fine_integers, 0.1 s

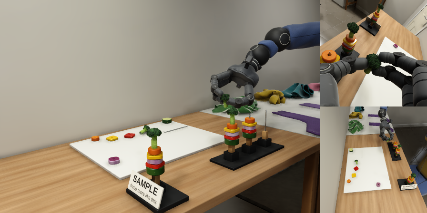R 605 -229 162, 20 85 -49, 92 2 40, 10, tips 0 -20 158, 15 18 159, -15 7 159. Camera 291 642 349, 52 -82 -21, -85 -53 -4
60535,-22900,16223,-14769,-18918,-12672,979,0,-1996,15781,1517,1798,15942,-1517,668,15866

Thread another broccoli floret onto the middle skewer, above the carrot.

56452,-22154,17483,-13831,-17487,-14308,0,0,-1309,15448,1517,1086,15648,-1517,248,15649
